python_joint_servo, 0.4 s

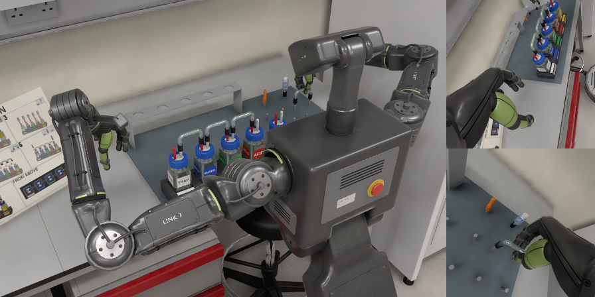R joints 96 58 -105 84 74 -48 34, 603 -358 91, 0 -1 -100, 100 0 0, 6, tips 15 35 124, 24 57 125, 6 57 125, -10 40 62, -21 40 55. L joints 151 98 -111 106 115 -98 -27, 320 427 283, -1 1 -100, -68 73 1, 60, tips 15 -9 124, 24 -85 125, 6 -85 126, -10 -40 66, -22 -40 59. Torso joints 456. Base. Camera -669 663 1038, 70 -38 -60, -49 -87 -2
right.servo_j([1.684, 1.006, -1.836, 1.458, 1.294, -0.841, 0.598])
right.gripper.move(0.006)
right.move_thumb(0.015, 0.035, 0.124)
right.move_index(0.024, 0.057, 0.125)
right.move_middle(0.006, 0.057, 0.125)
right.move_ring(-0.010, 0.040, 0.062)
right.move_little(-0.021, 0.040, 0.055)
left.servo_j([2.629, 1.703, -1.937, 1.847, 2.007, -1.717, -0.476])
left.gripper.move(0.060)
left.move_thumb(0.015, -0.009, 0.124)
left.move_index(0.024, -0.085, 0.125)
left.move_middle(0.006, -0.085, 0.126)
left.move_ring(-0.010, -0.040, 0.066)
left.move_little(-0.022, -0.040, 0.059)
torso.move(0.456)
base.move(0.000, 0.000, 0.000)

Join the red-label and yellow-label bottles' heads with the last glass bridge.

right.servo_j([1.892, 1.015, -1.801, 1.567, 1.375, -1.069, 0.620])
right.gripper.move(0.000)
right.move_thumb(0.016, 0.046, 0.121)
right.move_index(0.023, 0.052, 0.123)
right.move_middle(0.006, 0.051, 0.122)
right.move_ring(-0.010, 0.040, 0.059)
right.move_little(-0.021, 0.041, 0.052)
left.move_thumb(0.016, -0.009, 0.124)
left.move_ring(-0.010, -0.040, 0.065)
left.move_little(-0.021, -0.040, 0.059)
